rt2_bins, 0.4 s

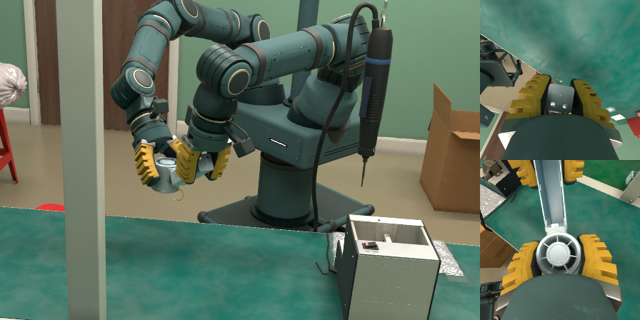R 668 271 129, 9 76 -65, 100 -7 6, 51. L 676 367 173, 1 -24 -97, 99 -14 5, 27. Camera 1327 1143 615, -64 -67 -38, -74 67 7

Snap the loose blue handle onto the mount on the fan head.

0 128 128 128 128 128 128 135 127 125 134 151 126 128 202
